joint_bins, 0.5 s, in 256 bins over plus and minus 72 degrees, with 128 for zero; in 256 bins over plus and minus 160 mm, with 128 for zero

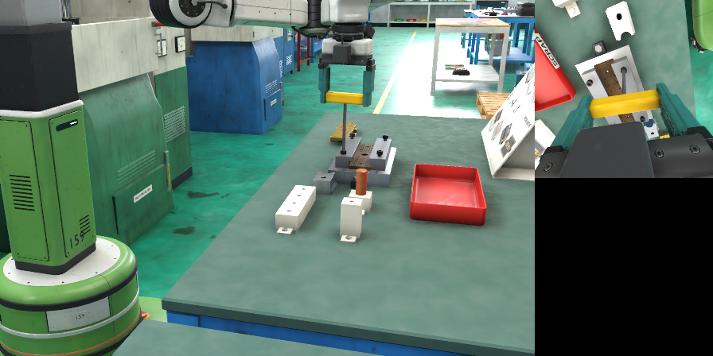R joints -51 83 80 115 -87 -102 36, 714 -32 177, 0 0 -100, -99 14 0, 83. Torso joints 393. Base. Camera 911 -1238 398, -28 91 -31, 96 29 -1

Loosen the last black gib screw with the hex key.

128 130 129 128 126 130 25 199 127 128 128 128
